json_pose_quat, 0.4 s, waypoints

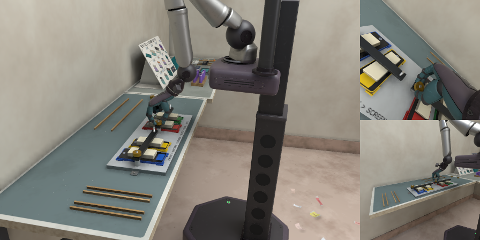R 339 191 66, -1 0 -100, 97 25 -1, 19, tips 12 29 124, 24 60 125, 8 65 125, -10 41 57, -22 41 52. Base. Camera -135 1280 573, 30 -87 -39, -94 -33 1
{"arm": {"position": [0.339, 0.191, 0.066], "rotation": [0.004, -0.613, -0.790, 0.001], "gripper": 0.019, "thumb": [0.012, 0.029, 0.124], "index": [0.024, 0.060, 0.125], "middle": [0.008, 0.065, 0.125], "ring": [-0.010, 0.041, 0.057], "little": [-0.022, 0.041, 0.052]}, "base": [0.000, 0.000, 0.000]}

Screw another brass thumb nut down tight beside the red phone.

{"arm": {"position": [0.340, 0.189, 0.066], "rotation": [0.002, -0.739, -0.673, 0.003], "gripper": 0.004, "thumb": [0.021, 0.061, 0.111], "index": [0.021, 0.047, 0.120], "middle": [0.005, 0.046, 0.116], "ring": [-0.010, 0.042, 0.056], "little": [-0.021, 0.041, 0.052]}}
